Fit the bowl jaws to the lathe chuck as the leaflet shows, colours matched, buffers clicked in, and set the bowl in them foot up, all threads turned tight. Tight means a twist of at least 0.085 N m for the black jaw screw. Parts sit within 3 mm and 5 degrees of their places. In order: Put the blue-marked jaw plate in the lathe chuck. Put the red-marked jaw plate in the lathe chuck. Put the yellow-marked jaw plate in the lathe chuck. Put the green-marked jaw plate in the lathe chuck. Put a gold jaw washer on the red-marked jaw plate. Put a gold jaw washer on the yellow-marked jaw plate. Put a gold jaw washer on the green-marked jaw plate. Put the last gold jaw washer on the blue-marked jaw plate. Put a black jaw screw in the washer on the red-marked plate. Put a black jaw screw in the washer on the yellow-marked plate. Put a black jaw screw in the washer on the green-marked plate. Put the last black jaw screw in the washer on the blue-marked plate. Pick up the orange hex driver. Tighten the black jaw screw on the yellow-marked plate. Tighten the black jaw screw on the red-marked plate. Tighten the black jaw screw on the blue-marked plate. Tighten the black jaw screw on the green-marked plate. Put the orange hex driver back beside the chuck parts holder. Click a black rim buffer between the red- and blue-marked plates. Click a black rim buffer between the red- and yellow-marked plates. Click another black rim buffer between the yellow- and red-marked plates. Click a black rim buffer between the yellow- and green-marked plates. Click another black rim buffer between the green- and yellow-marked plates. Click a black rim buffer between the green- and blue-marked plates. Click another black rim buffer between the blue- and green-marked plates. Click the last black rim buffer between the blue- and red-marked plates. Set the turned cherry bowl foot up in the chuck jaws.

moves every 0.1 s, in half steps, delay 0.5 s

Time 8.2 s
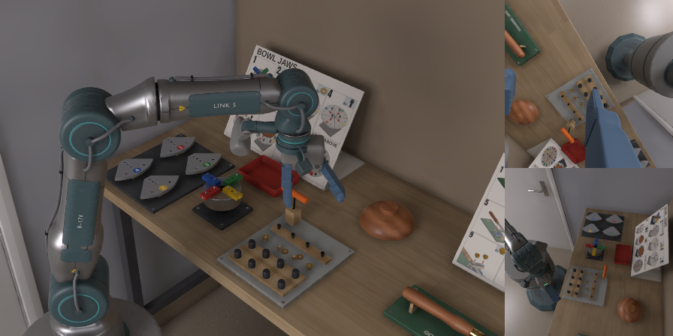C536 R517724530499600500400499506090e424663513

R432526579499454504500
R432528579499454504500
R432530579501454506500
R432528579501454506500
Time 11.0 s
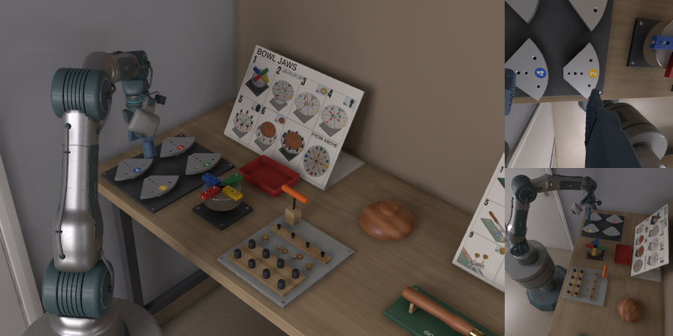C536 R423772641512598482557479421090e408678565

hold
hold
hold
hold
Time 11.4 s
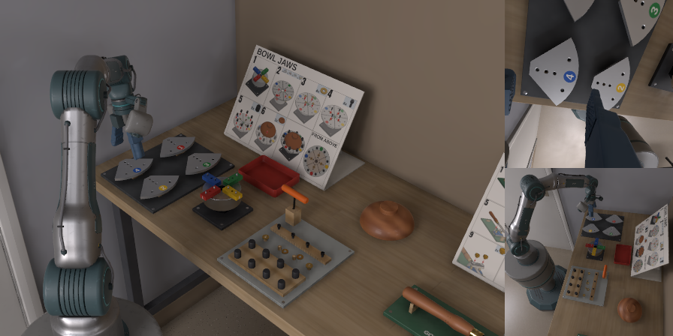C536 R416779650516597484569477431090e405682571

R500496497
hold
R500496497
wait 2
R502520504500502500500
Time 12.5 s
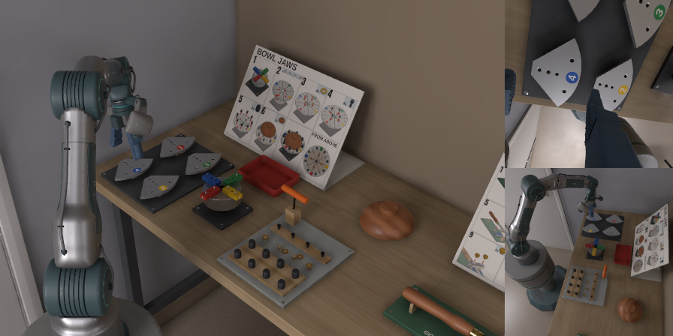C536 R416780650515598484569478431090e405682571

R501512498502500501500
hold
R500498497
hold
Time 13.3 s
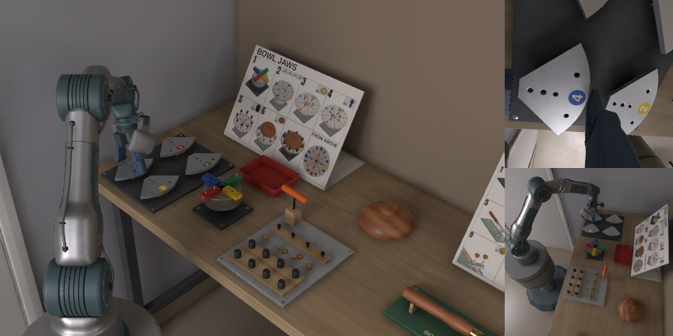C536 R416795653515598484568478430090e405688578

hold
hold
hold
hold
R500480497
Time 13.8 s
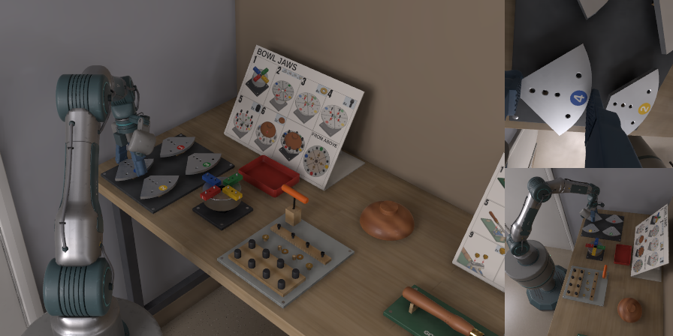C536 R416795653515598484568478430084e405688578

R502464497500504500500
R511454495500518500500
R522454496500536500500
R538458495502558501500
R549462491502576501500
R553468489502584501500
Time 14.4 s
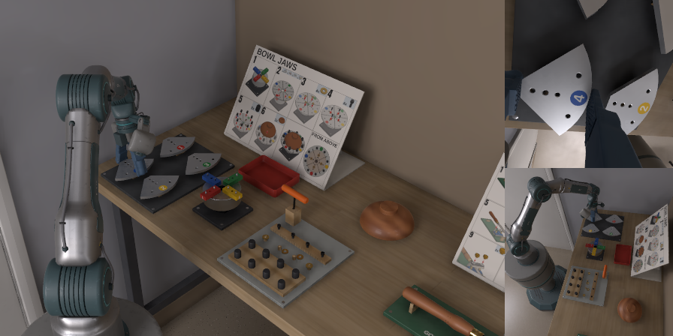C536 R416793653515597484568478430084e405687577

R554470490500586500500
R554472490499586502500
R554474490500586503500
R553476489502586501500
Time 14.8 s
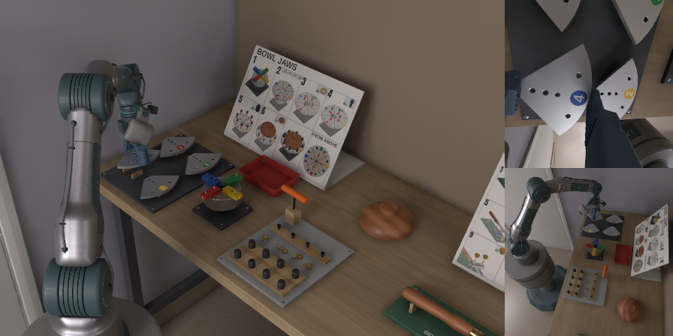C536 R422785652510598480541478412084e410686576

R553478489500586500500
R553480489500586500500
R551480490503586500500
R551480490503586500500
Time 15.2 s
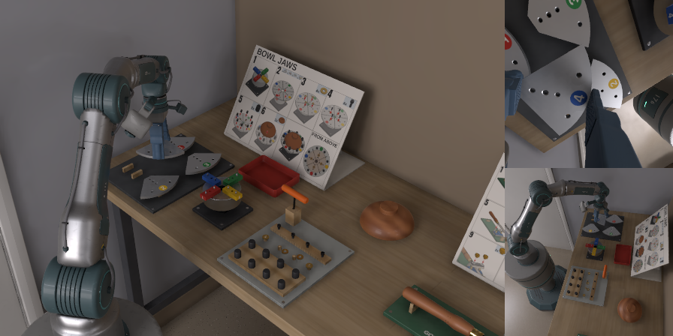C536 R433779650496598478480478405084e419686575

R551480488501586498500
R551484490501586498500
R549482491501586498500
R550486489500588500500
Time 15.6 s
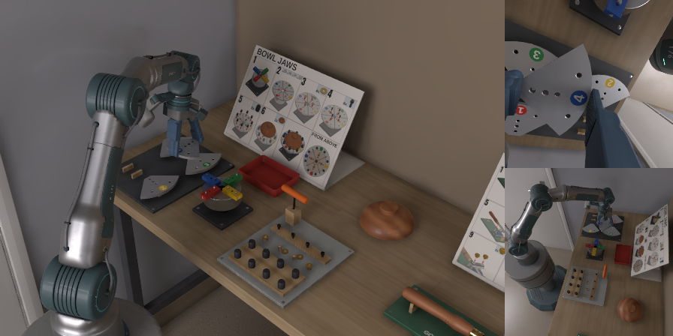C536 R443775649485597483432478430084e425685572

R549488491502586501500
R547490493501582498500
R543494492501574498500
R530500492501556498500
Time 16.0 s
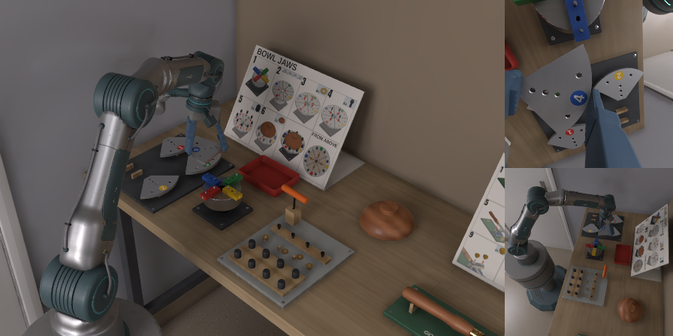C536 R456772647479598498403479493084e431682564

R521504495501536498500
R510504497500518497500
hold
hold
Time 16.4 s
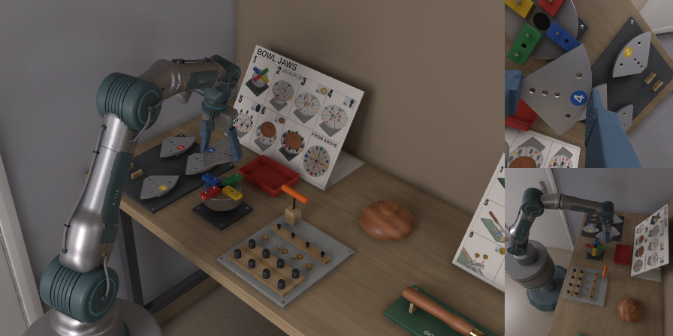C536 R467770645481598511417478552084e433679559

R497496498500500500500
R495496496
R484498488
R470500480498500499500
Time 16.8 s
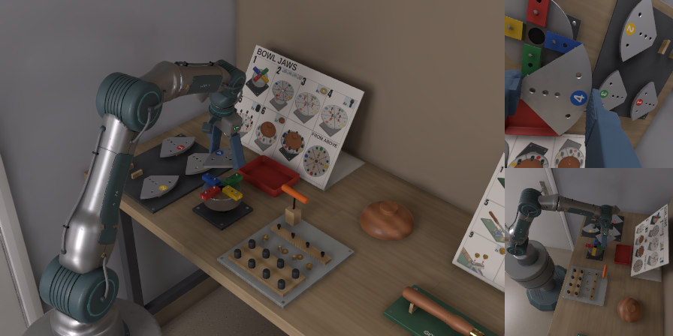C536 R471772645485598515431479570084e434678557

R460500473
R457502471
R457502471
R460504473
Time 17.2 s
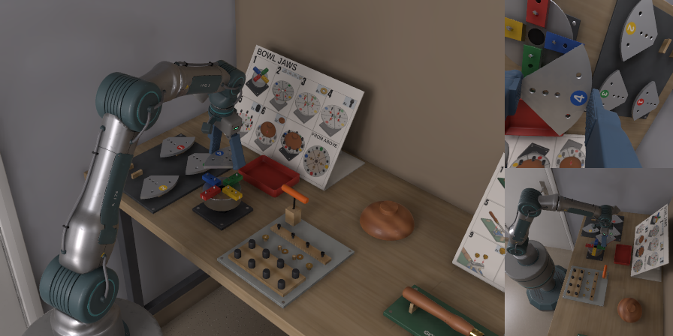C536 R470772644485598515432478570084e433678557

R473508483
R485516489
R494516495
R497512498
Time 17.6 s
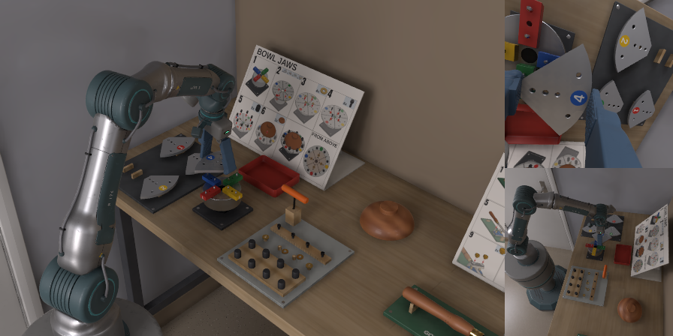C536 R462773639485598514432479570084e428674552

R500508497498502499500
R500506497
R497504500
hold
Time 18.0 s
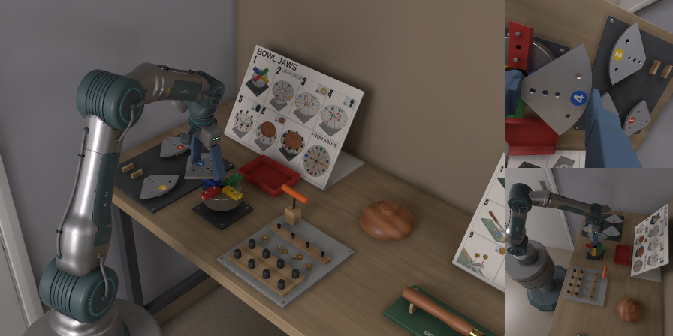C536 R458776636485598514431479570084e426673551

hold
R497498498502500501510
hold
hold
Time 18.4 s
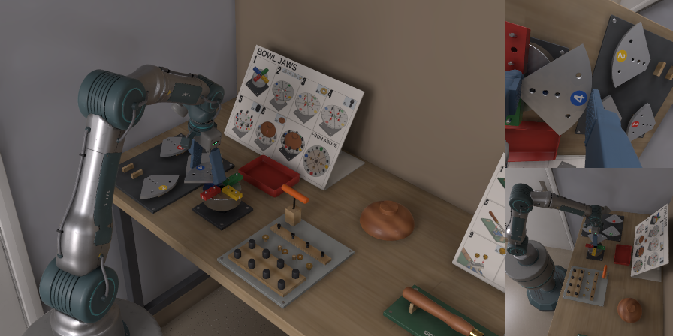C536 R458778636485598513432480571084e427673551

R498496499
hold
hold
hold
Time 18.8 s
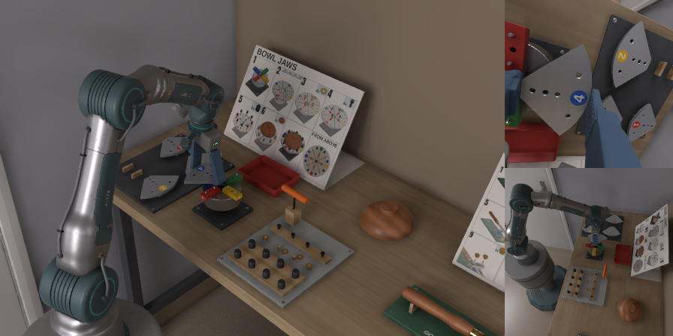C536 R458778636485598514432480571090e427673551

hold
hold
R497498498
hold
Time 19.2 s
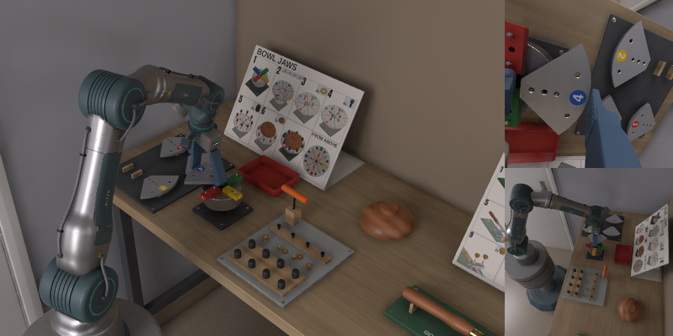C536 R458778636485598514432479571090e427673551

hold
R496496499
hold
R497494498
R500482497
R498470499501496498500
R495470506501482498500
R494478515500464500500
R492490529500444500500
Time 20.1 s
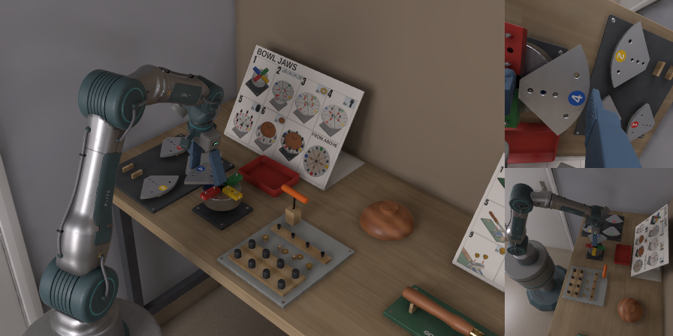C536 R457778636485598514432480571090e427673551

R490496537500428500500
R488500541500416500500
R488502543500412500500
R488504543500412500500
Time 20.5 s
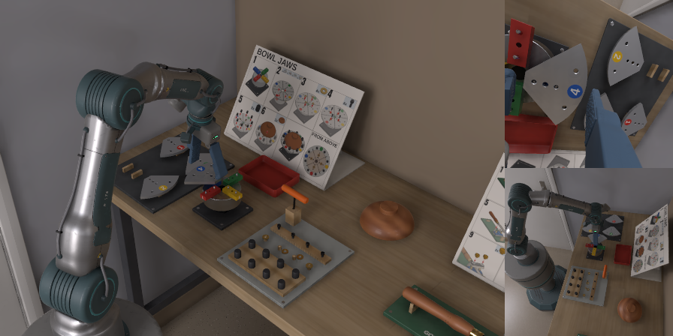C536 R457773637484598513426480564090e426672550

R487506542500412500500
R487508542500412500500
R487510542500412500500
R487510542500414500500
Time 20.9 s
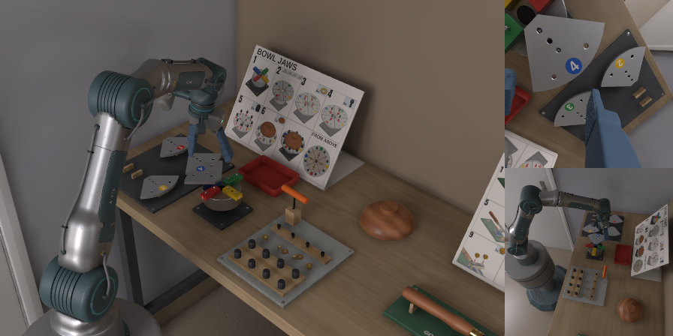C536 R455773647479598501402479508090e430681563

R488510543500414500500
R488512543498412499500
R487514542498412499500
R484514543500412500500
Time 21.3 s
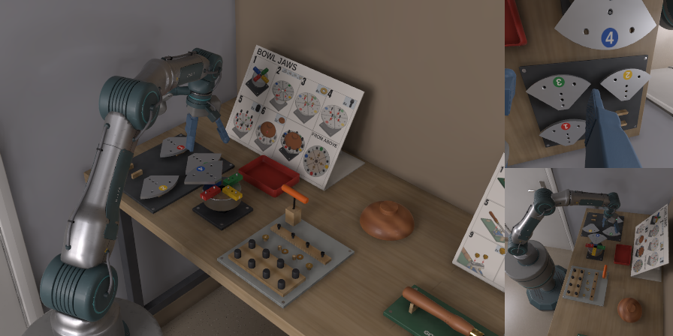C536 R453775656483598488418479446090e430691577

R487512542501412498500
R487514542501412498500
R487518542500414497500
R488520541500418497500
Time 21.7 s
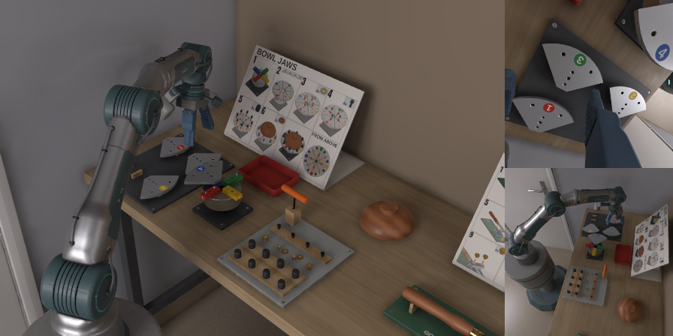C536 R451778665491598480460478411090e429700586

R489520536501424498500
R491520526501442498500
R493516517501462498500
R497510508501482498500
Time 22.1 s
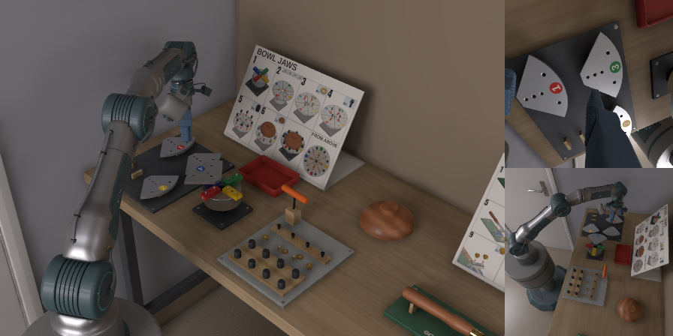C536 R448781674505598479523478405090e425710594

hold
hold
hold
R498520499500502500500
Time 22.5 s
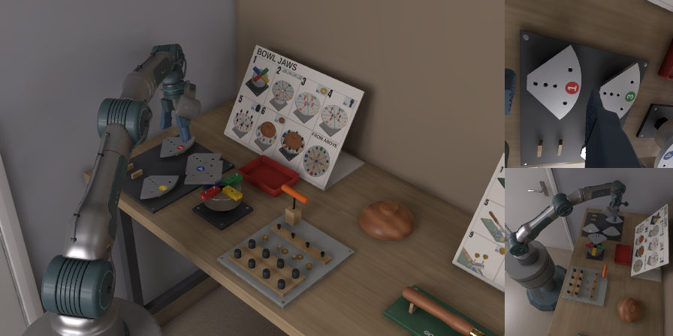C536 R446786682515598484567478429090e420716599

R500542500500504500500
R500544500
R501528498
R500510497
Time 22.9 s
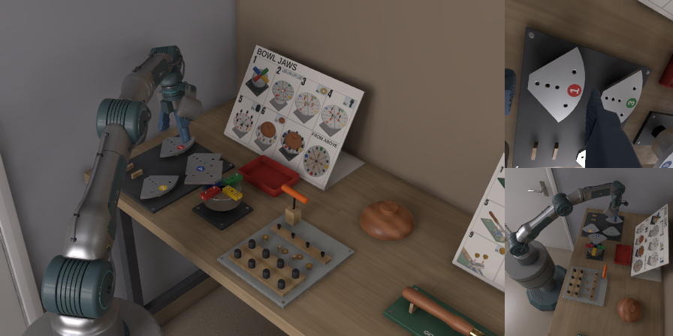C536 R446787682516598484569478431090e420716599

hold
hold
R498498496500500500483
hold
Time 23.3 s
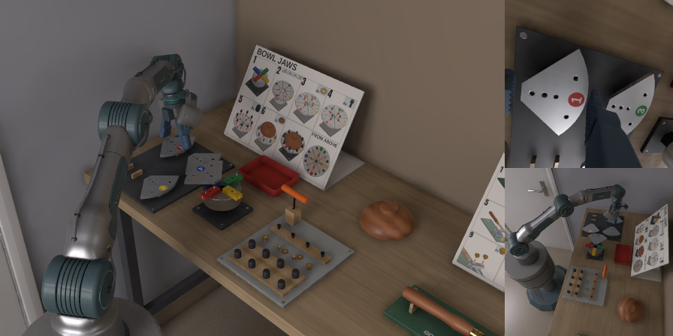C536 R446795683515597484567478430090e420718600

hold
hold
hold
hold
hold
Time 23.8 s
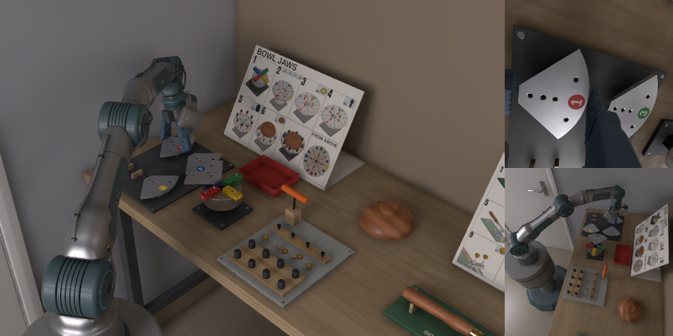C536 R446796683515597484567478429090e420719600

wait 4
R501496498
hold
hold
R498498496
R498496496
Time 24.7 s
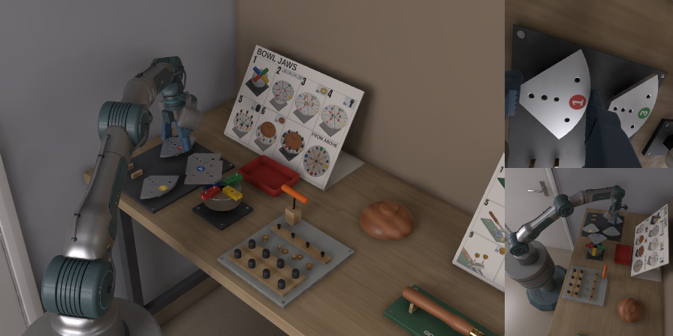C536 R446796683515597484567478429084e420718600

R498486496
R499472494
R500460483502510501500
R500454466502522501500
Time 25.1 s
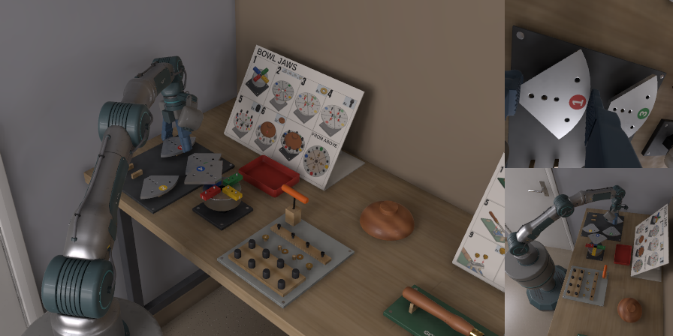C536 R447796683516597484567478429084e420719600

R502452440500536500500
R501452417499550502500
R502454402499560502500
R503458398499562502500
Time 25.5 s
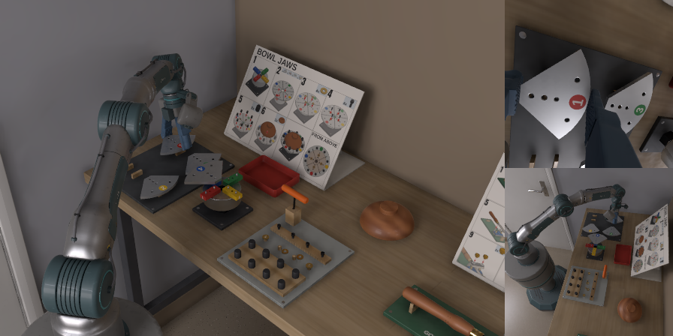C536 R446793682515597484567478429084e420718600

R504462396499564502500
R502464395499566502500
R502468395499566502500
R502470395499566502500
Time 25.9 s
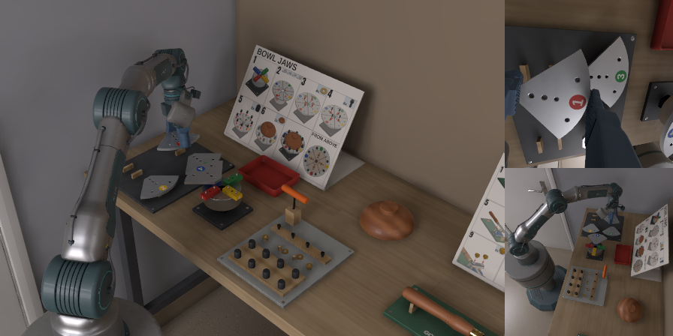C536 R447782666509598480537478410084e421699587

R503472394499566502500
R503476394499566502500
R503482398499564502500
R500486408500558500500
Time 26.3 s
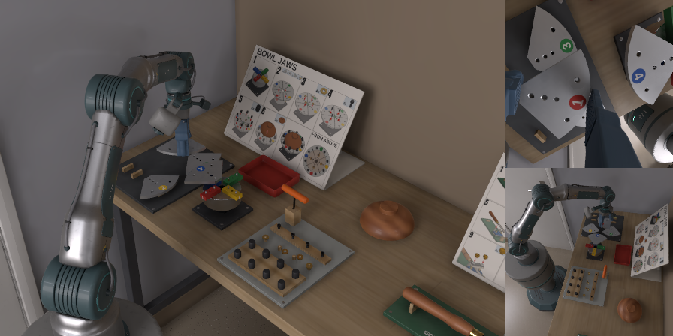C536 R448775644499598478491478403084e423684571

R501496431500542500500
R500504456500526500500
R500504480497514500500
R499500492
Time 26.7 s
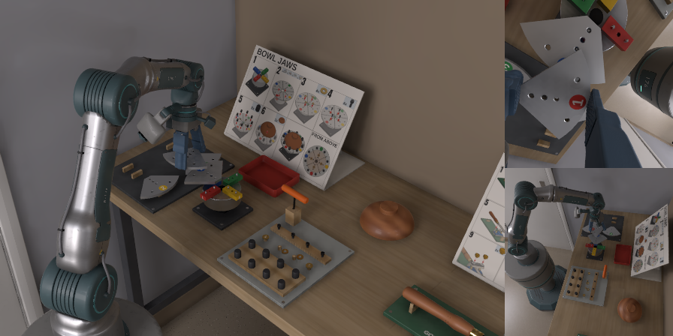C536 R449771622488598481447478418084e422673552

hold
hold
R509498484
R520500470501500498500
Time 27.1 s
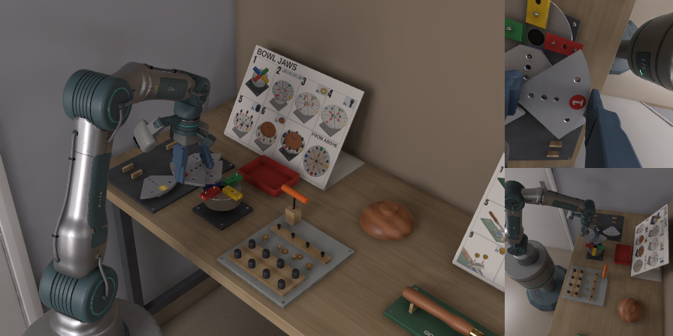C536 R449772612484597484430478433084e421669544

R527500460
R526500457501500498500
R527502460
R524504463
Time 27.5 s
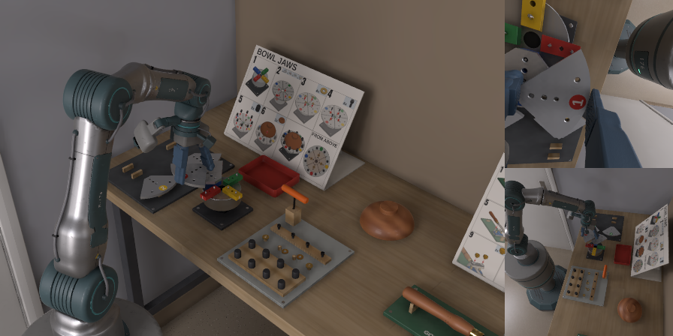C536 R450772611484597483430477433084e422669544

R517510473
R507516483
R502516494
R500510497
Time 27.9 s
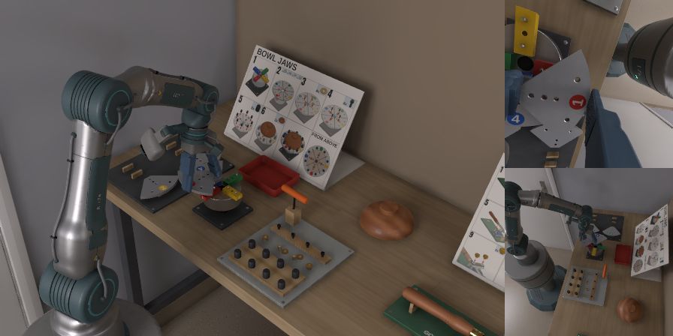C536 R456773603484598485429478433084e422667539

R498508499501500498500
R498506499
R497504498
hold
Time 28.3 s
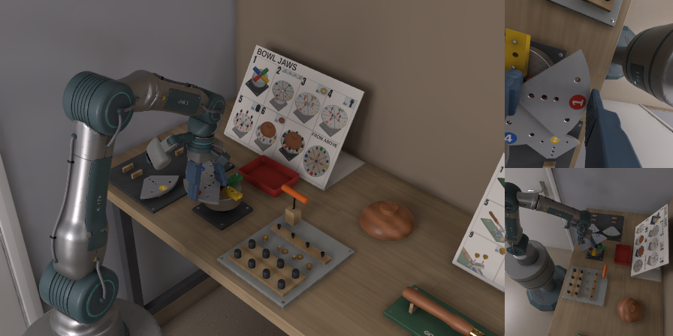C536 R459776599485598484429478433084e423667538

hold
R497498498499500502510
hold
hold
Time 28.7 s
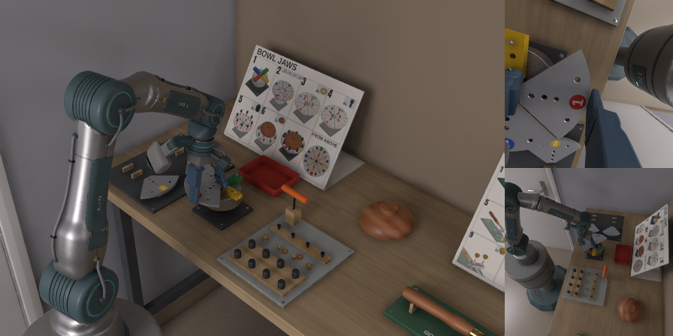C536 R459778599485598485429479432084e423668539

hold
hold
hold
R503484500
R502468501
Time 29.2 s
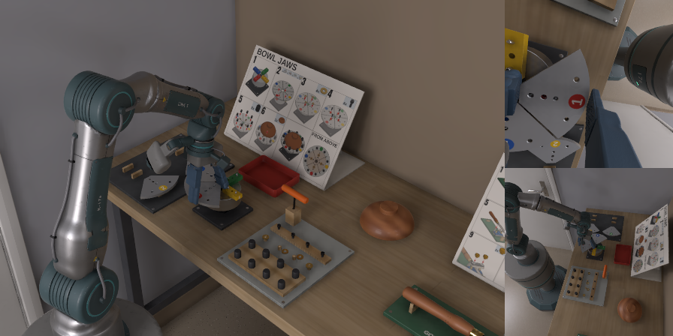C536 R458778599485598484429478433088e423668539

R493460510501508498500
R480462520500522500500
R464470543500540500500
R451478561502556501500
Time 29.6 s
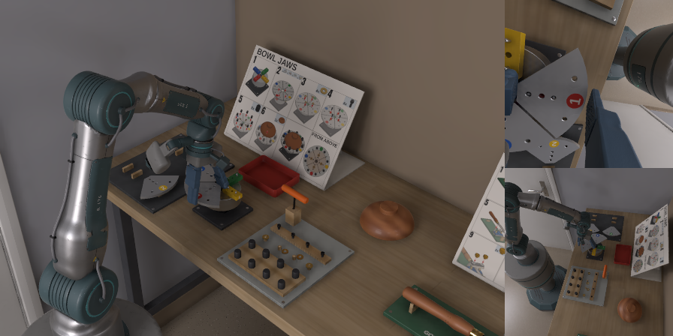C536 R458777599485598484429478433090e423668539

R440486572502568501500
R437492576502574501500
R435500579503576502500
R434506581503576502500
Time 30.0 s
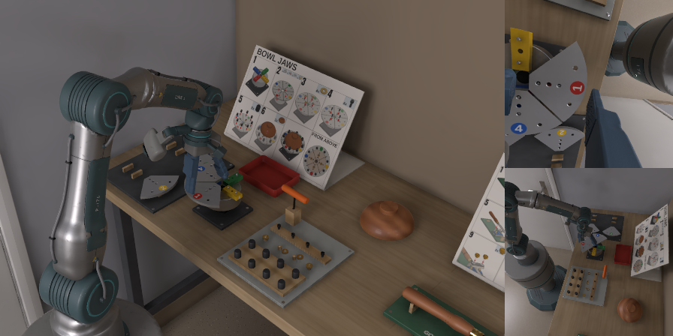C536 R455770604483598487419479445090e422667538

R435512579503574502500
R436520577503572502500
R439530577503572502500
R443540572504568501500
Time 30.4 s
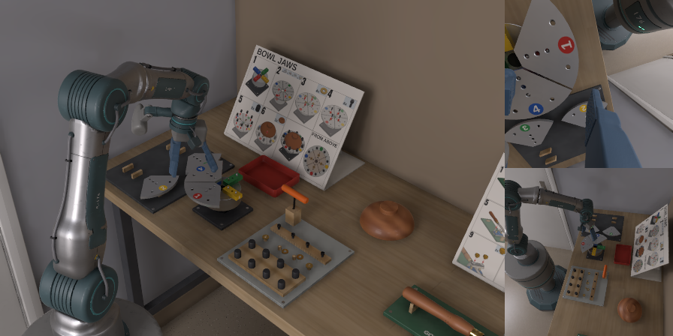C536 R442769620479598497403479493090e419668542

R452548559504556501500
R464552543504540501500
R480548525504524501500
R490538510503512500500
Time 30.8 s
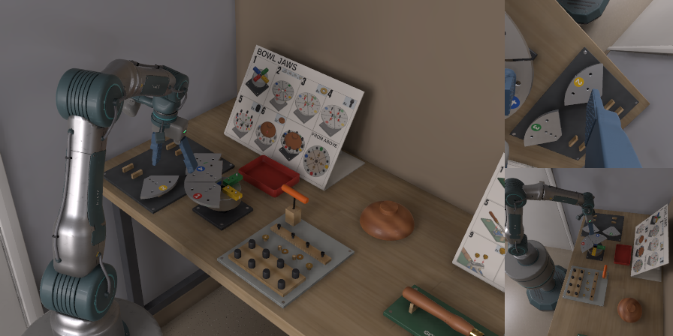C536 R429773637480598508413479544090e417670549

R496518502
R500504500
hold
hold
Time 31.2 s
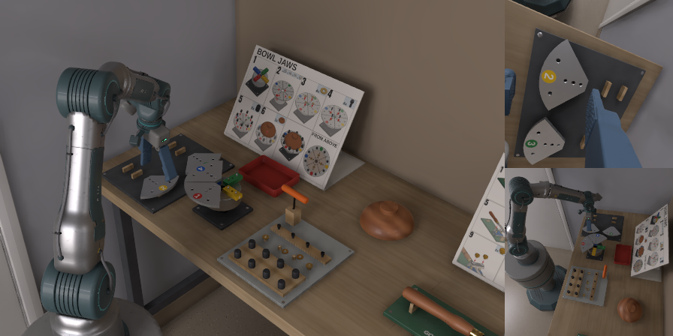C536 R422783646484598514430478568090e415673555

R500522500
R499544502500502500500
R500544500
R501528498
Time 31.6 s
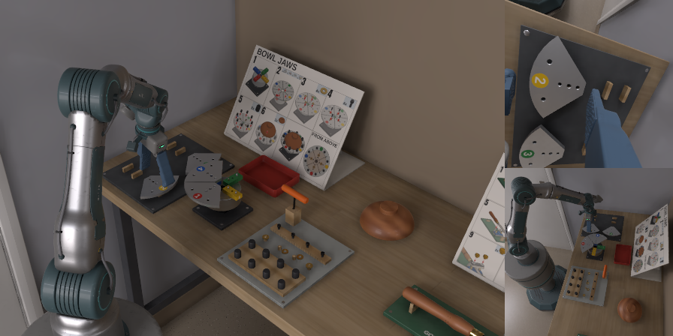C536 R421787647485598516432478570090e414674557

R500512497
hold
hold
R500496497500500500483
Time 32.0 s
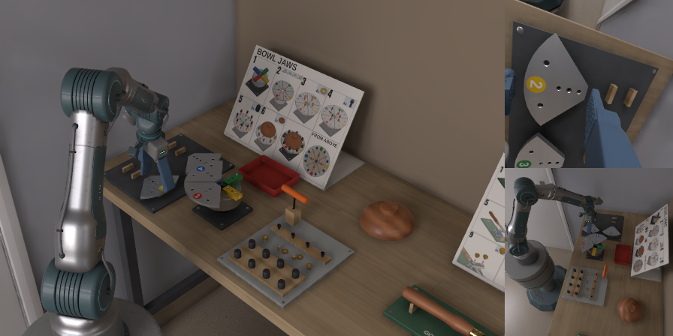C536 R421793648484598516433478570090e415675560

hold
R500498500
R500498500
hold
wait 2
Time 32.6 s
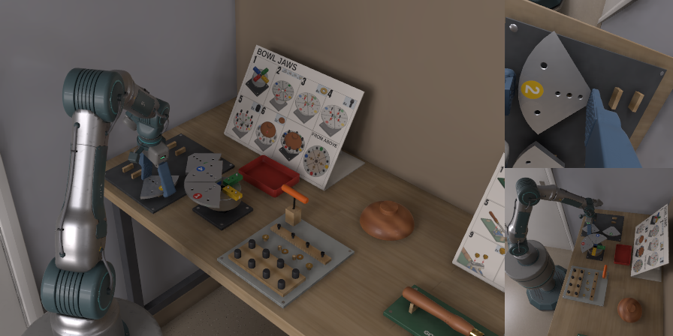C536 R421796648485598516432478570090e415676562

hold
hold
hold
R500476497
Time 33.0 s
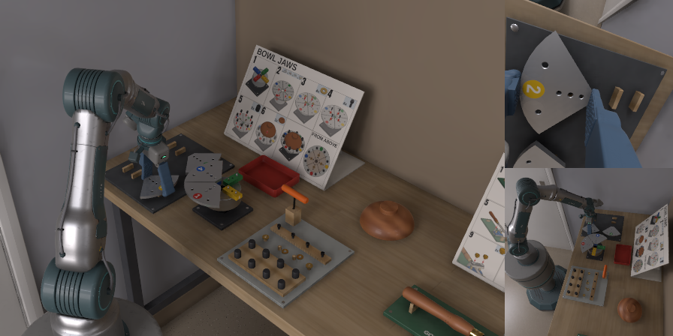C536 R421796648485598516432478570085e415677562

R500454497
R505434494
R513428489
R533426479500500500500
R550430469
R567442459
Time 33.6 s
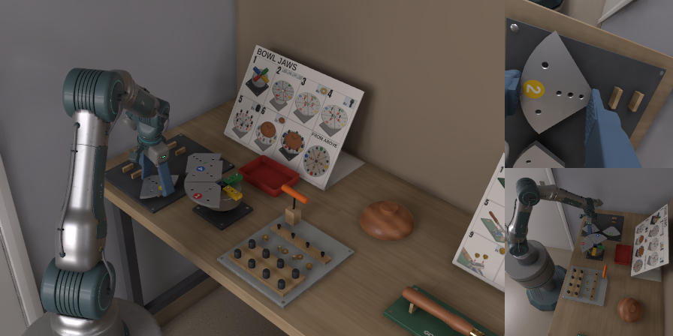C536 R421795648484598516433478570084e415676561

R580456452
R588470448
R589478446
R589488446
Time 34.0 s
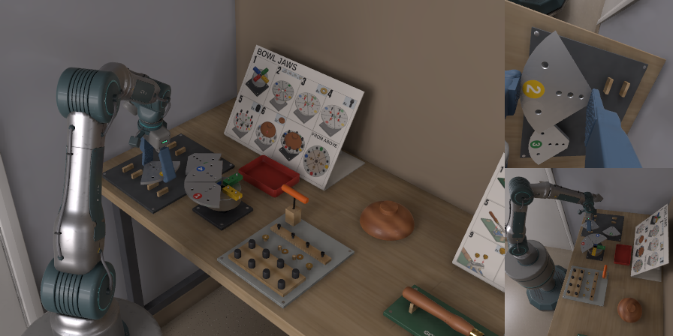C536 R425780646485597516433478570084e415672553

R590494444500500497500
R592500445
R589504446
R584512450
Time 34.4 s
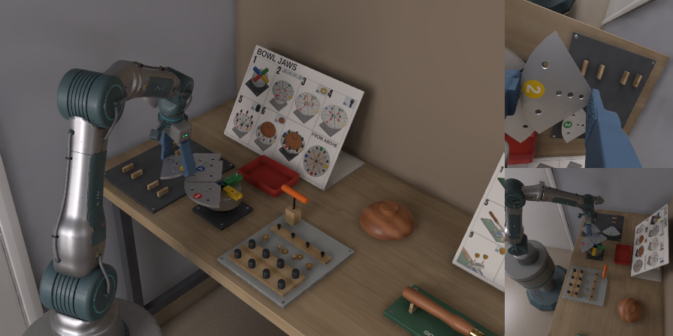C536 R443770635484597517433477570084e420668543

R576514454
R556516464
R535514476
R515508489
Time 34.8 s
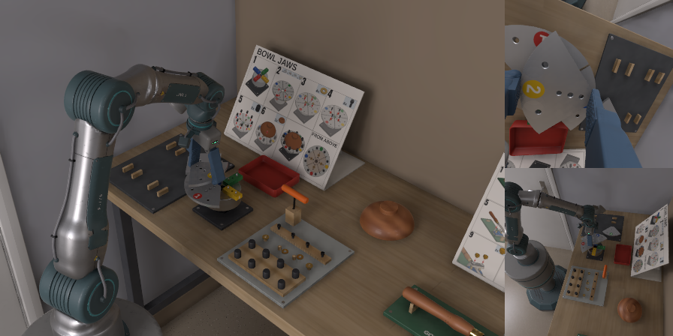C536 R460769626484597517433476570084e424668540

hold
hold
hold
hold
